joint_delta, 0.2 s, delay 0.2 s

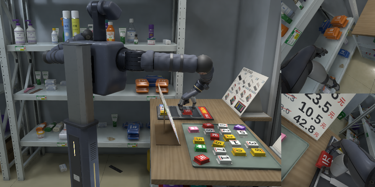R joints 87 62 -111 83 128 -79 -115, 437 -348 70, -1 0 -100, -57 82 0, 42, tips 14 19 124, 24 75 125, 6 76 125, -10 43 56, -22 42 51. L joints 25 81 8 139 81 -94 47, 384 325 329, 0 0 -100, -100 0 0, 96, tips 15 12 123, 21 -106 124, 4 -106 125, -12 -107 122, -28 -104 102. Torso joints 730. Base. Camera -928 -968 571, 79 56 -26, 58 -81 0

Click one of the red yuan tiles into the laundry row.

R511454476654478637656485t506550478i498473492m499475490r500500500l501499500 L503502497500501501501500 B500500500
